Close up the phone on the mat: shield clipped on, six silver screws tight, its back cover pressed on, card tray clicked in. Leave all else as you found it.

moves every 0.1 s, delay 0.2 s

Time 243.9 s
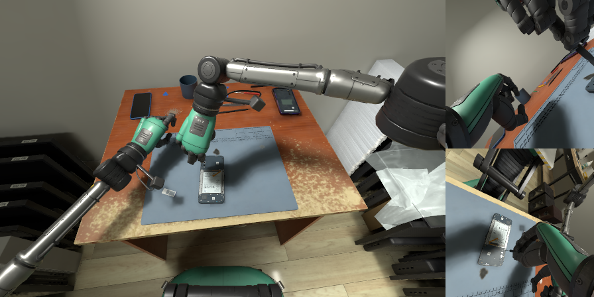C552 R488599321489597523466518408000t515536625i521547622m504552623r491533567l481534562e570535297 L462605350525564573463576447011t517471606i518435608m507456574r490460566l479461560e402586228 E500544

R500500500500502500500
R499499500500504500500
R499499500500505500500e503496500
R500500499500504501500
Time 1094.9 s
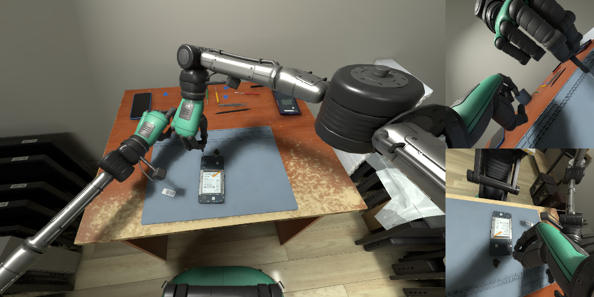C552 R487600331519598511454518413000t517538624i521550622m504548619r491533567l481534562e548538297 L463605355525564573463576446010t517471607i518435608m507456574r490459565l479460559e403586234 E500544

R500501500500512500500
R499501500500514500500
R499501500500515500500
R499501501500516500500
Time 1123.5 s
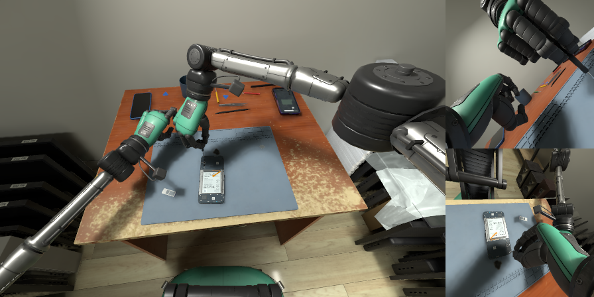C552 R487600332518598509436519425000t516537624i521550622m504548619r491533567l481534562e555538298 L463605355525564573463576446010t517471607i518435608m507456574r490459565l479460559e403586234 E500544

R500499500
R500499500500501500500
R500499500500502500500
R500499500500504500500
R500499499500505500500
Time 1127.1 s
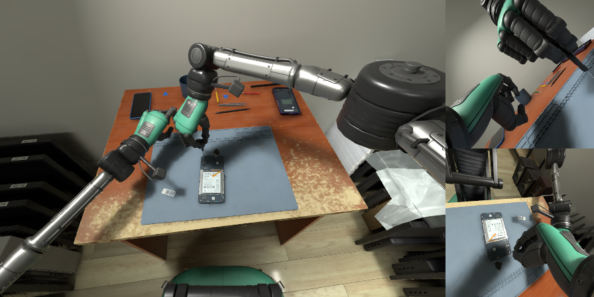C552 R487599331518598509439519423000t516538624i521550622m504548619r491533567l481534562e555537298 L463605355525564573463576446010t517471607i518435608m507456574r490459565l479460559e403586234 E500544

R501500499500462500500e474495497
R502500500500470500500
R501500500
R501501500500497500500
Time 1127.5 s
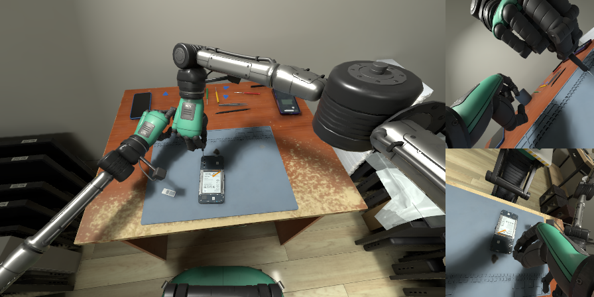C552 R488599332511598517486518403000t516538624i521550622m504548619r491533567l481534562e545536297 L463605355525564573463576446010t517471607i518435608m507456574r490459565l479460559e403585233 E500544

R500501500500505500500
R500501500500507500500
hold
hold
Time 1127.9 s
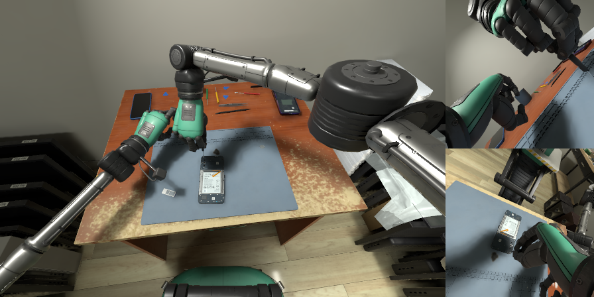C552 R488599332512598516481518404000t516538624i521550622m504548619r491533567l481534562e545536297 L463605355525564573463576446010t517471607i518435608m507456574r490459565l479460559e403586234 E500544

hold
R500500500500502500500
R500500500500504500500
hold
hold
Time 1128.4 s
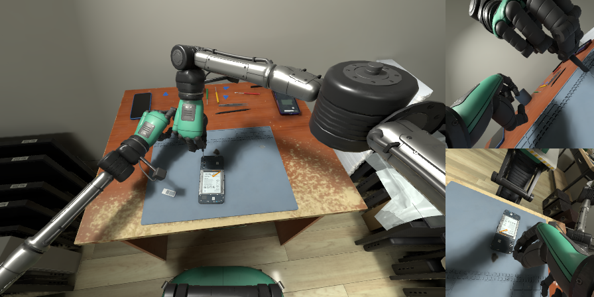C552 R488599332512598516479518404000t516538624i521550622m504548619r491533567l481534562e546537297 L463605355525564573463576446010t517471607i518435608m507456574r490459565l479460559e403586234 E500544

hold
R500499500500502500500
R500499500500504500500
hold
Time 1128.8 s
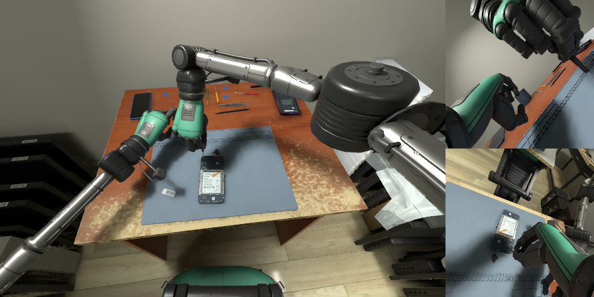C552 R488599332512598516477518404000t516538624i521550622m504548619r491533567l481534562e546537297 L463605355525564573463576446010t517471607i518435608m507456574r490459565l479460559e403586234 E500544

hold
hold
R499500500500502500500
R500500500500504500500
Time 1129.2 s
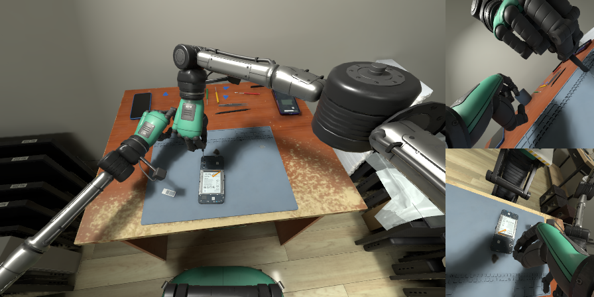C552 R488599332513598515474518405000t516538624i521550622m504548619r491533567l481534562e546537297 L463605355525564573463576446010t517471607i518435608m507456574r490459565l479460559e403586234 E500544

hold
hold
hold
R499499499500502500500
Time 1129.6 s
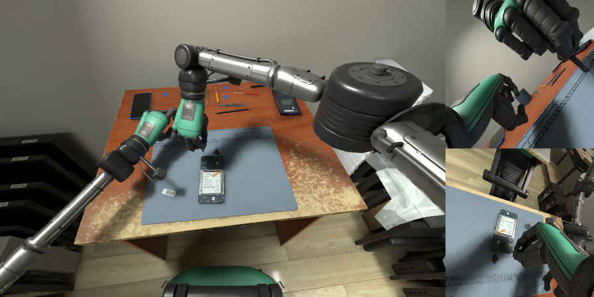C552 R488599332513598515470518406000t516538624i521550622m504548619r491533567l481534562e547537297 L463605355525564573463576446010t517471607i518435608m507456574r490459565l479460559e403586234 E500544

R499499499500504500500
hold
hold
R500500500500502500500
R500500500500504500500
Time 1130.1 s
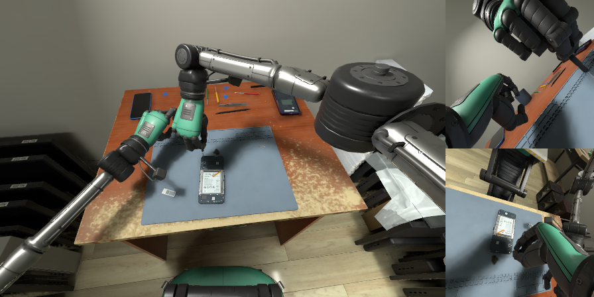C552 R487599332514598514467518407000t516538624i521550622m504548619r491533567l481534562e548537297 L463605355525564573463576446010t517471607i518435608m507456574r490459565l479460559e403586234 E500544

hold
hold
R500500500500502500500
R500500500500504500500
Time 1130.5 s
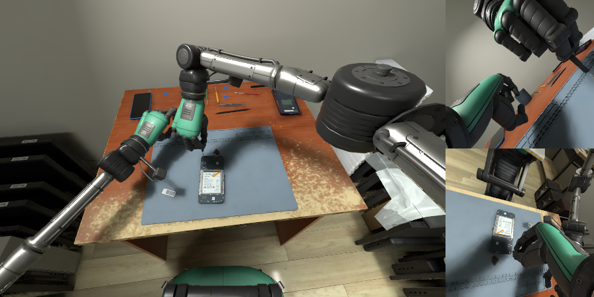C552 R487599332514598514464518409000t516538624i521550622m504548619r491533567l481534562e548537297 L463605355525564573463576446010t517471607i518435608m507456574r490459565l479460559e403586234 E500544

hold
hold
hold
hold
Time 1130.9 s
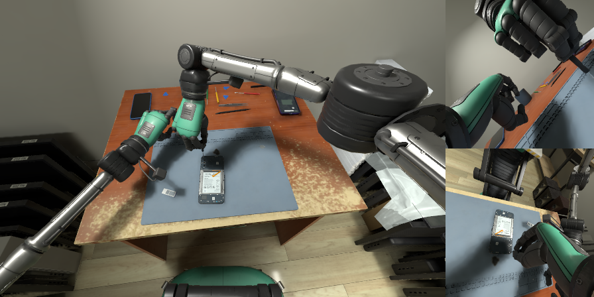C552 R487599332515598513461518410000t516538624i521550622m504548619r491533567l481534562e549538297 L463605355525564573463576446010t517471607i518435608m507456574r490459565l479460559e403586234 E500544

R500500500
hold
hold
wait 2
R500499500
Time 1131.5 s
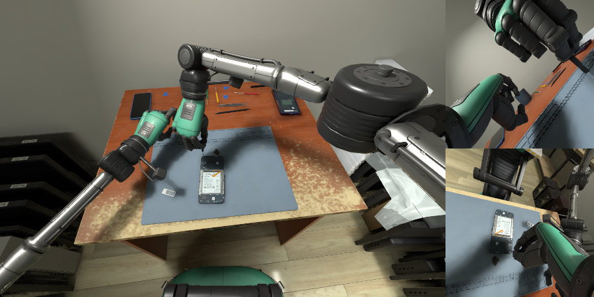C552 R487600332515598513461518410000t516538624i521550622m504548619r491533567l481534562e549538297 L463605355525564573463576446010t517471607i518435608m507456574r490459565l479460559e403586234 E500544

R500499500500501500500
R500499500500502500500
R500499499500504500500
R500500499500504500500
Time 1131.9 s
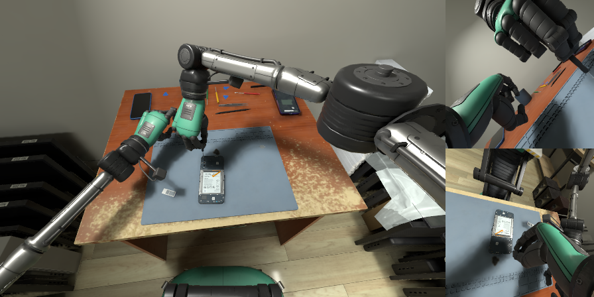C552 R487599332515598513460518410000t516538624i521550622m504548619r491533567l481534562e549538297 L463605355525564573463576446010t517471607i518435608m507456574r490459565l479460559e403586234 E500544

R500500500500503500500
hold
hold
hold
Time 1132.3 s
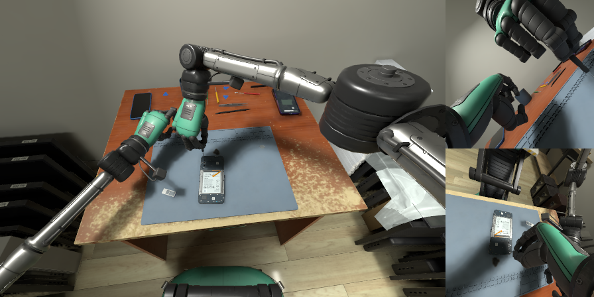C552 R487599332516598513456518412000t516538624i521550622m504548619r491533567l481534562e550538297 L463605355525564573463576446010t517471607i518435608m507456574r490459565l479460559e403586234 E500544

R500500499
hold
hold
hold
hold
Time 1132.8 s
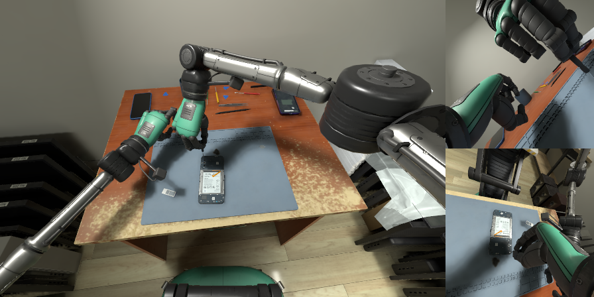C552 R487600332516598513456518412000t516538624i521550622m504548619r491533567l481534562e550538297 L463605355525564573463576446010t517471607i518435608m507456574r490459565l479460559e403586234 E500544

R500499500
R500499500500501500500
R500499500500502500500
R500499500500503500500
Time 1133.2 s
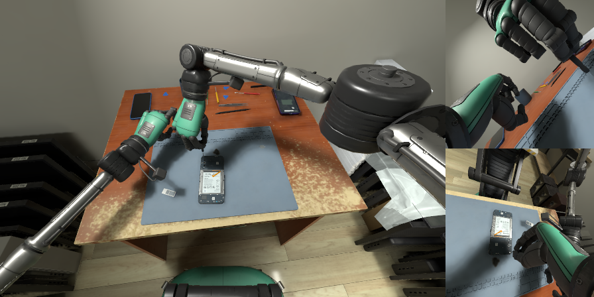C552 R487599332516598513456518412000t516538624i521550622m504548619r491533567l481534562e550538297 L463605355525564573463576446010t517471607i518435608m507456574r490459565l479460559e403586234 E500544

R500500500500504500500
hold
hold
hold
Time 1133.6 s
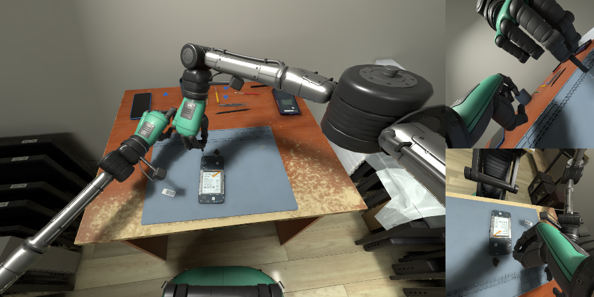C552 R487599332516598512452518414000t516538624i521550622m504548619r491533567l481534562e551538297 L463605355525564573463576446010t517471607i518435608m507456574r490459565l479460559e403586234 E500544

hold
hold
R500500500
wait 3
R500501499t498498501
Rt497498501e501497501
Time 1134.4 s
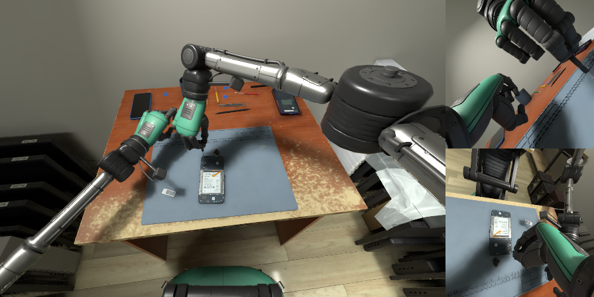C552 R487600332516598512452518414000t516538624i521550622m504548619r491533567l481534562e551538297 L463605355525564573463576446010t517471607i518435608m507456574r490459565l479460559e403586234 E500544

Rt496499501
Rt496501500i500499500
Rt498503499m500501500
Rt500505498
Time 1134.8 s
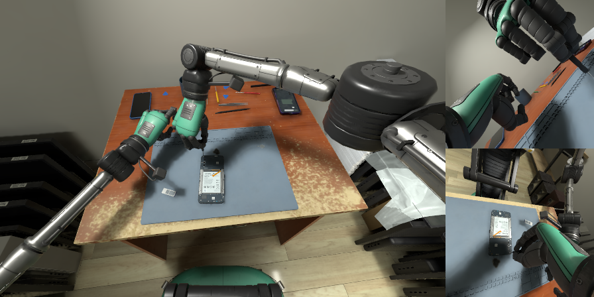C553 R487599332516598512452518414000t513534625i521549622m504547619r491533567l481534562e551537298 L463604355525564573463576446010t517471607i518435608m507456574r490459565l479460559e403586234 E500544

hold
hold
Rt502494500i500496498m501500501
Rt503491500i499494497m501499501
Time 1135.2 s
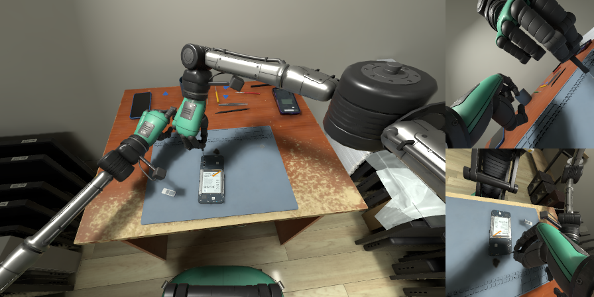C553 R487599331516598512452518414000t513536625i521549622m504548619r491533567l481534562e551537298 L463604355525564573463576446010t517471607i518435608m507456574r490459565l479460559e403586234 E500544

Rt503490501
Rt500498500i499495498m500500501
Rt499504500m499501501
Rt499508500
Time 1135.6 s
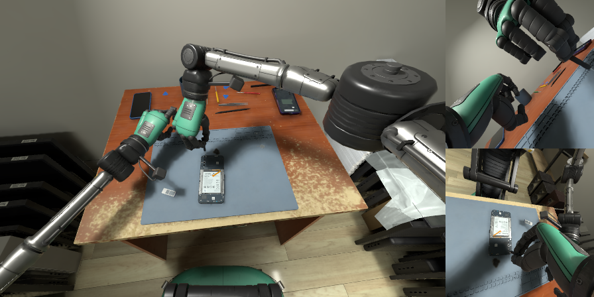C553 R487600331516598512452518414004t516526625i520544619m505547620r491533567l481534562e551537298 L463604355525564573463576446010t517471607i518435608m507456574r490459565l479460559e403586233 E500544

Rt500507500
Rt500505500
Rt500504499
hold
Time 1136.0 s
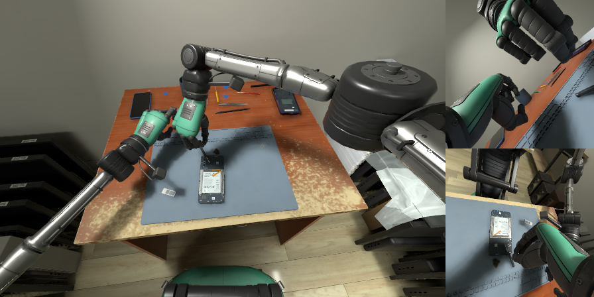C553 R487600331516598512452518414000t515534625i520544620m504548620r491533567l481534562e551537298 L463604355525564573463576446010t517471607i518435608m507456574r490459565l479460559e403586233 E500544

hold
R501496500t500498499i501518506m500514505r499505533l500504527
R501492500500503500500t500492500i501522506m500519505r496529552l492534547
R504490500500513500500t500490500i501523505m500518504r496533544
R507492500500525500500i501512501m500511501r498528520l494529517
R512494500500538499500r500516506l498513502e540497499
